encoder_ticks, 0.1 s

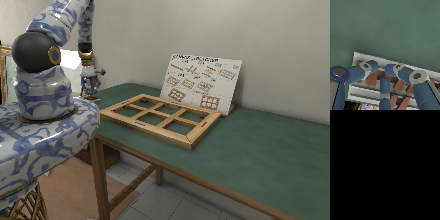R joints -22 49 26 92 -30 46 -105, 451 319 67, 1 -3 -100, -97 24 -1, 16, tips 0 -21 147, 7 4 146, -17 10 147. Torso joints 590. Base. Camera -218 -581 404, 79 49 -38, 54 -84 3
1799,2610,2343,3099,1712,2572,856,16,0,-21,147,7,4,146,-17,10,147,590,0,0,2048

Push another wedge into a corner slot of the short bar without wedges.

1707,2629,2331,3053,1731,2593,974,16,0,-21,147,7,4,147,-17,10,147,590,0,0,2048
